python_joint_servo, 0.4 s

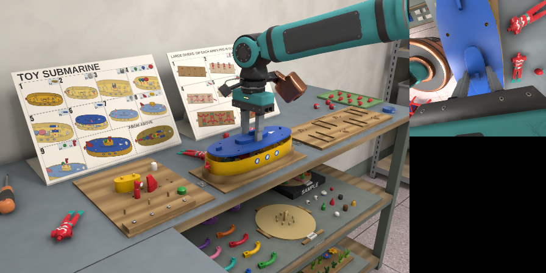R joints 10 2 105 1 75 97, 650 -101 86, -3 2 -100, 95 -31 -4, 37. Base. Camera 255 755 460, 50 -78 -38, -84 -54 -1
arm.servo_j([0.176, 0.033, 1.829, 0.016, 1.314, 1.701])
arm.gripper.move(0.037)
base.move(0.000, 0.000, 0.000)

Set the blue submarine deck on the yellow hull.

arm.servo_j([0.177, 0.038, 1.844, 0.017, 1.296, 1.705])
arm.gripper.move(0.000)
